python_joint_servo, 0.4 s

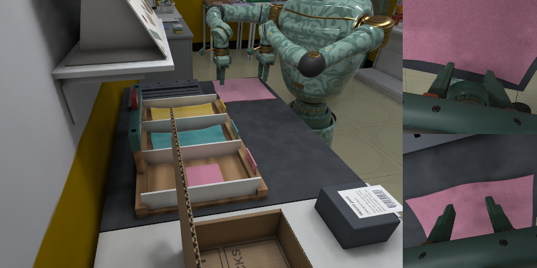R joints 110 41 -99 104 123 -100 118, 529 -187 58, -1 0 -100, -43 -90 0, 50. L joints 90 -5 -82 107 124 -130 131, 344 -91 58, 0 0 -100, -44 -90 -1, 50. Torso joints 191. Base. Camera 1267 665 522, -49 -66 -57, -80 60 -1
right.servo_j([1.918, 0.718, -1.735, 1.807, 2.140, -1.743, 2.067])
right.gripper.move(0.050)
left.servo_j([1.568, -0.095, -1.438, 1.869, 2.168, -2.266, 2.286])
left.gripper.move(0.050)
torso.move(0.191)
base.move(0.000, 0.000, 0.000)

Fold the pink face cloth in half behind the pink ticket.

right.servo_j([1.847, 0.713, -1.744, 1.796, 2.052, -1.689, 2.047])
left.servo_j([1.461, -0.080, -1.457, 1.863, 2.061, -2.270, 2.250])
